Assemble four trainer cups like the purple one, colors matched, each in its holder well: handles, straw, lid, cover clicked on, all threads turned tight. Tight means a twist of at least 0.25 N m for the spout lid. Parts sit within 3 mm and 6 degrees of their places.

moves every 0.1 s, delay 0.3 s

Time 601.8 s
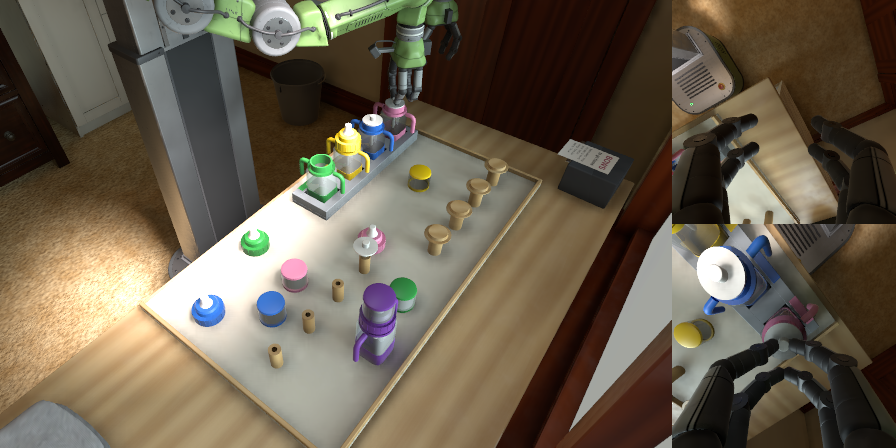C546 R543661506500600500480500598008t519488646i518512646m482505646r482494645e470605480 L568659554500600500593500538059t518537647i518463647m482463647r482537647e492606539

Rt500507497i499490496m500492496r500508496 Lt500497500i500503500m500503500r500497500
R498499500t500502499i499496499m500497499r500503499 Lt500492500i500509500m500508500r500492500
R498498500t500499500i500501500m500501500r500499500 Lt500488500i500512500m500512500r500488500
Rt500499500m500501500r500499500 Lt500488500i500513500m500512500r500488500
Rt500499500i500502500m500502500r500498500 L500499500t500498499i500504499m500503499r500497499
Rt500498500i500502500m500502500r500498500 L505499501t500494499i500509498m500508498r500492498
Rt500495500i500505500m500507500r500493500 L511499502t500496500i500503500m500504500r500496500
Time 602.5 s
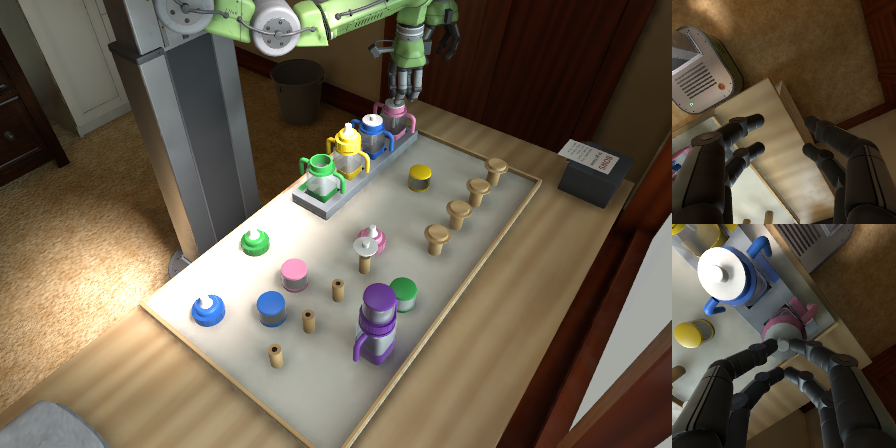C546 R543661506500600500480500598011t519486647i518514647m482507646r482493646e470605480 L568659554500600500593500538040t518528647i518472647m482471647r482529647e492606539

R499499500t500490500i500510500m500515501r500486501 L515499503t500498500i500504500m500503500r500497500
R498497499t500485500i500515500m500519501r500481501 L516498502500500500500t500500501i500500501m500499501r500501501
R494491493t500483500i500518500m500521501r500480501 L507499492t500499500i500502500m500502500r500498500
R488484486500499500500t500486500i500516500m500518500r500482500 L495499479t500494499i500507498m500507498r500493498
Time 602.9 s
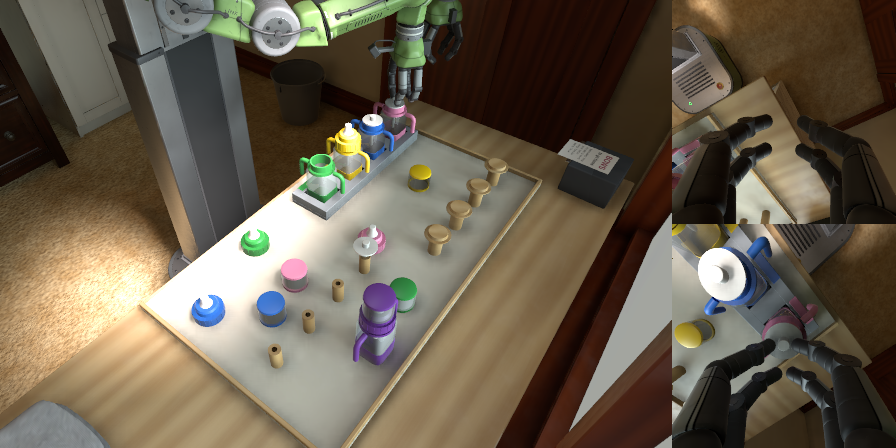C546 R543661506500600500480500598019t519482647i518517647m482511646r482488646e470605480 L572659555500600500593500538026t518521646i518479646m482478646r482522646e495606539

R481478477500497500500i500509500 L486498466t500499500i500499500m500501500r500499500
R476476469500497500500t500497500 L483498457
R472481463500496501500 L482498452
R469487459500495501500 L481500451
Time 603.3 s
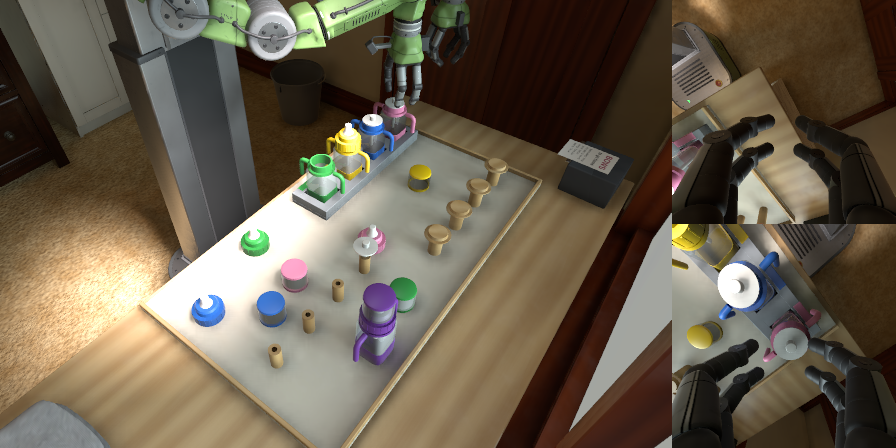C546 R540656502500600500478500598057t519463647i518537647m482535647r482465647e468606478 L574659549500600500593500538019t518518646i518483646m482482645r482518645e498606539

R468493458500495501500 L482500451t500501500
R468498457499496501500 L482500450
R467500457499496501500 L481500449
R467500456499495501500 L481499449
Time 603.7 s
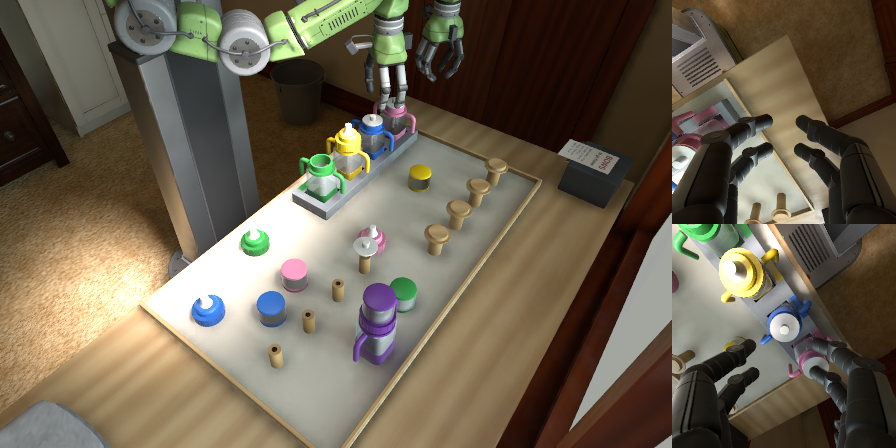C546 R527649485501600501472500596061t519462647i518538647m482538647r482462647e457610470 L566659528500600501593500538025t518520647i518479646m482480646r482520646e490608534

R467500456499495501500 L481499450
R467500456499495501500 L481499450
R467501456500495501500 L481500450e502500491
R467501456500496501500 L482500450
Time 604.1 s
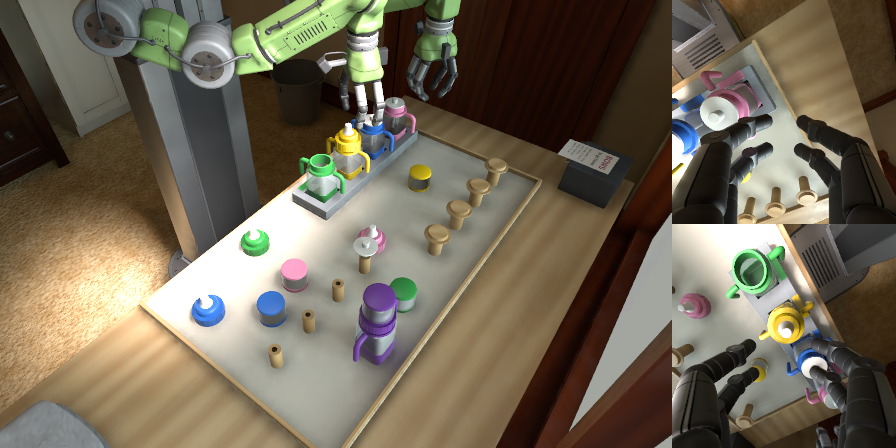C546 R513648467501600500465500594061t519462647i518538647m482538647r482462647e442612461 L558659506500600501593499538026t518521647i518479646m482480646r482520646e486609531

R467500456499496501500 L482501449
R468501456499495501500 L482501449
R471501455499495501500 L482501450
R476501452499495500500 L482502450
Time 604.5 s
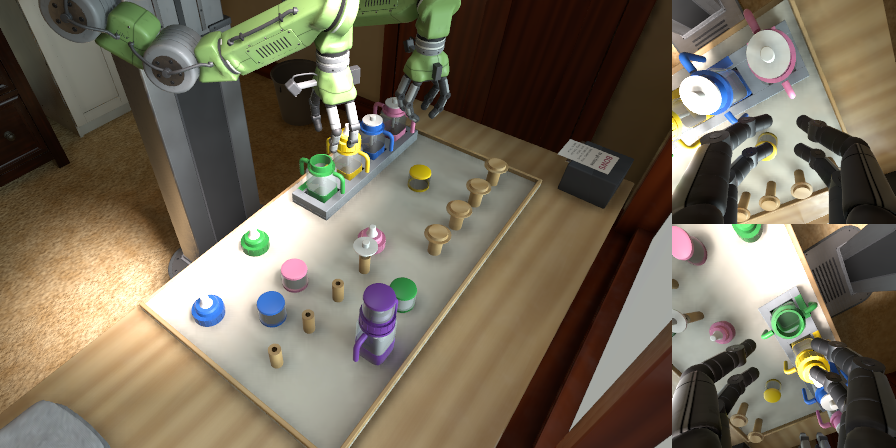C546 R499648447501600501459499591061t519462647i518538647m482538647r482462647e428611457 L550659484500600501593500538026t518521647i518479646m482480646r482520646e487610527

R483503450499495500500 L482502450
R488504448499495501500 L482502450
R489506448499495501500 L483502450
R487508448499496500500 L483503450
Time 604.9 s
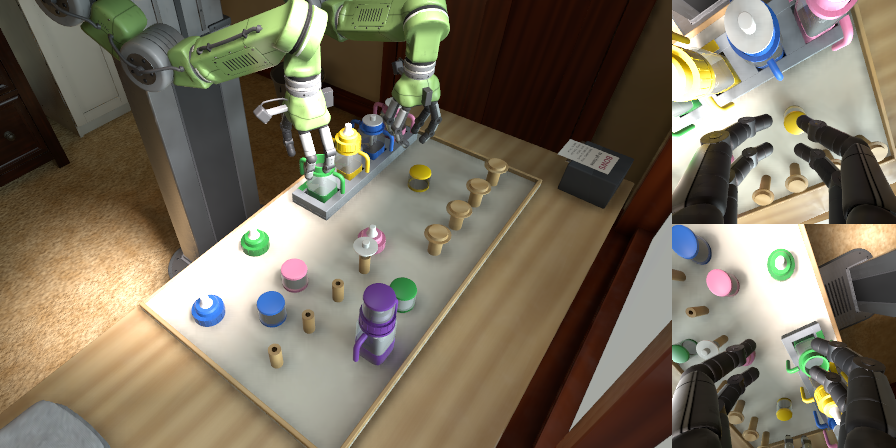C546 R488649427501600501452500588061t519462647i518538647m482538647r482462647e420610456 L541660461500600501593500538026t518521647i518479646m482480646r482520646e490611519

R483510450499496500500 L483503450
R478511452499495500500 L482503450
R473513456499495500500 L482503450
R469515460499496500500 L483504450
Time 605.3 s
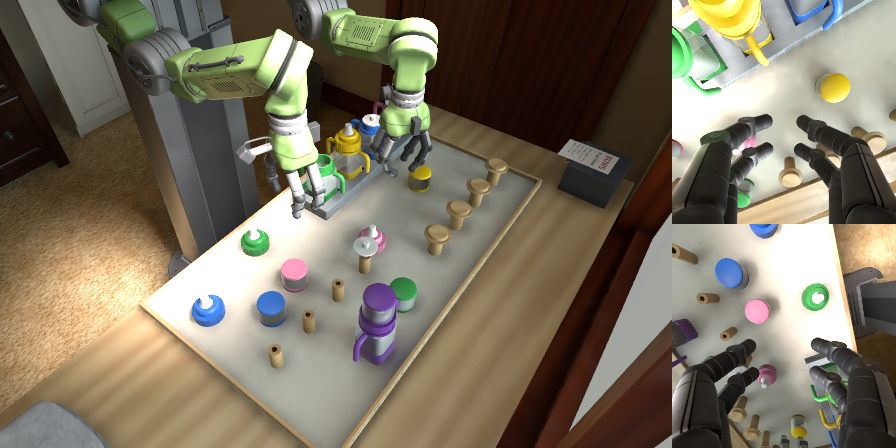C546 R482652405500600501447499585061t519462647i518538647m482538647r482462647e423609451 L533662439500600501593500538026t518521647i518479646m482480646r482520646e493610506

R465518464499496500500 L483505450
R464519467499496500500e493489495 L484505452e501493478
R462521471499496501500 L486504457
R461522476499496500500 L488503463
